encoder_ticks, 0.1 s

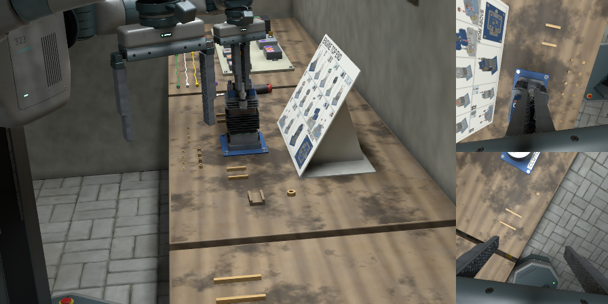R joints 116 36 -107 52 -72 102 -124, 732 -405 348, 0 1 -100, -64 -77 0, 128. L joints 88 58 -75 117 -84 103 -161, 520 323 193, -1 1 -100, -65 -76 0, 9. Torso joints 660. Base. Camera 1329 -1380 734, -42 83 -36, 90 43 -6
3371,2453,835,2645,1224,3209,633,128,3054,2712,1199,3384,1089,3221,218,9,660,0,0,2048

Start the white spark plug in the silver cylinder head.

3371,2454,835,2645,1224,3208,634,128,3058,2715,1192,3388,1088,3213,242,24,660,0,0,2048
